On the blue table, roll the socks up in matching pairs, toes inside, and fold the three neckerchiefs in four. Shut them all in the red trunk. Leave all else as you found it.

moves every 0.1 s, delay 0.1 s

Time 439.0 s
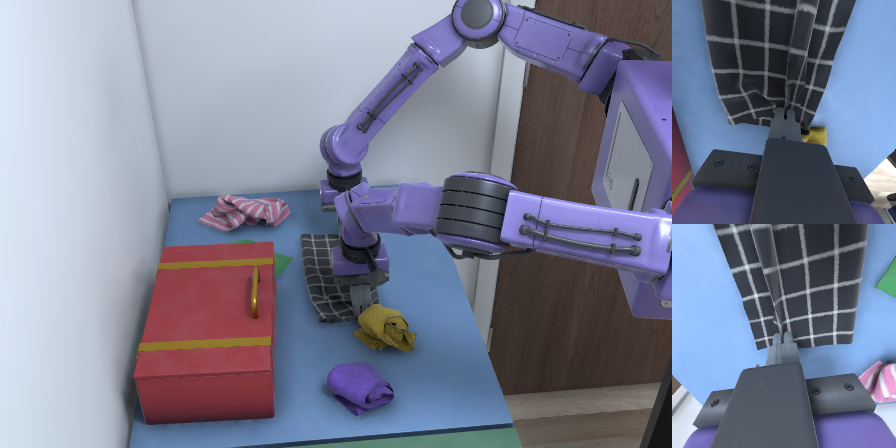C535 R503722558500600499401500490002e564612572 L508722501500600499599500510003e542626437

R505501501500500500509 L504501500500500500507
R506501501 L505501500
R506500501500500500513 L506501500500500499509
R506501500 L506501501
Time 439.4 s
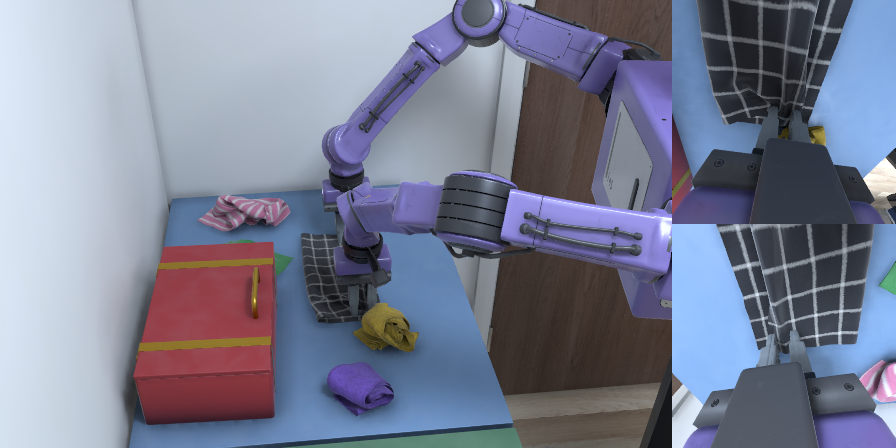C535 R504722558500600499401500490027e565611573 L510722501500600499599500510027e542625436

R506501500500500500508 L506501501500500500508
R506501500 L507501501
R506501500 L506501500500500500500
hold
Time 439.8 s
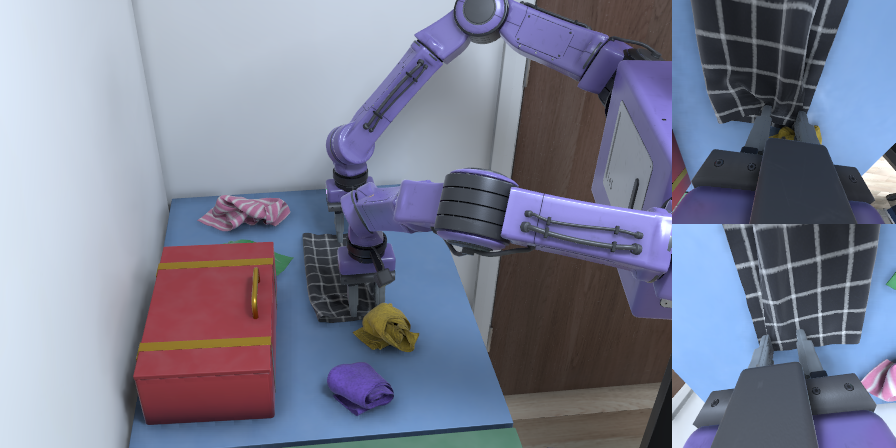C535 R506722558500600499401500490035e566610573 L511722501499600499599501510036e542624436

hold
hold
hold
R500495500 L500495503
R500488500 L500488506
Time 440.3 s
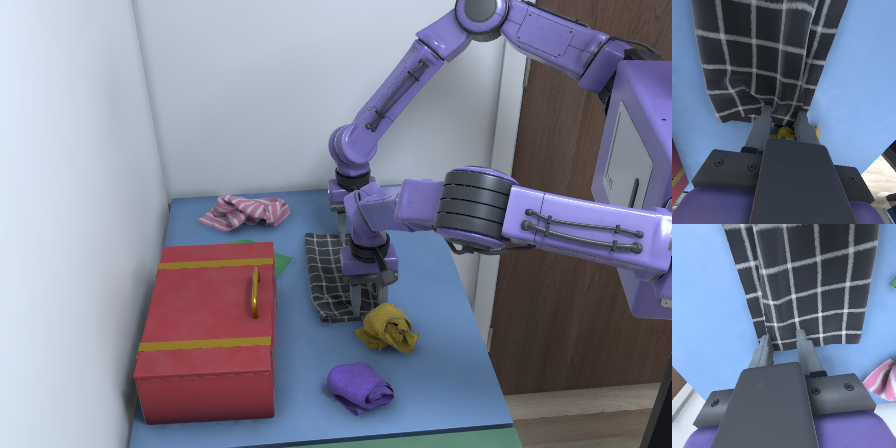C535 R507722558500600499401500490036e566609574 L512722501500600500599500510036e542623436

R500480500 L499477507
R500474500 L499467506
R500471500 L500461505
R500472500500502500500 L500460504
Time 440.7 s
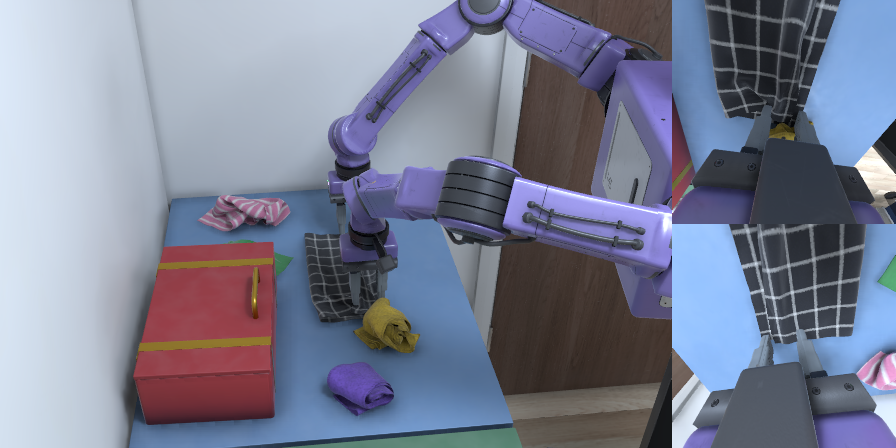C535 R507715558500600499401500489036e568605574 L512713504500600500599500510036e542618436

R498479499500508500500 L500467496501499500500e500481487
R497488499500514499500 L499475488502498500500
R495495498500520499500 L499482480504497500500
R494498498501522499500 L499484477504497500503
